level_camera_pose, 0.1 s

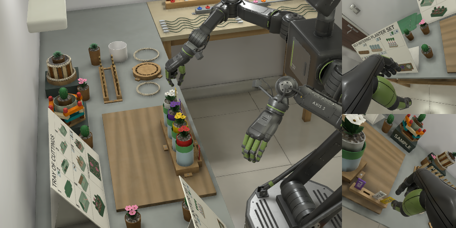R -24 1171 1827, 1 100 0, -98 1 -19, 5, tips 15 32 125, 16 61 125, 7 43 74, -10 40 66, -21 39 60. L 230 1036 1215, 0 100 0, 75 0 66, 66, tips 15 -6 125, 21 -87 126, 4 -88 126, -12 -88 122, -27 -89 109. Base. Camera 1301, -2 59 81, 100 4 0
R494793707501600500402501481005t500500500i500500500m500500500r500500500l500500500 L558759554500600500575500566066t500500500i500500500m500500500r500500500l500500500 B500500500

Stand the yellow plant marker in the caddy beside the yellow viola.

R494795706501600500402501481006i500501500 Lt500501500
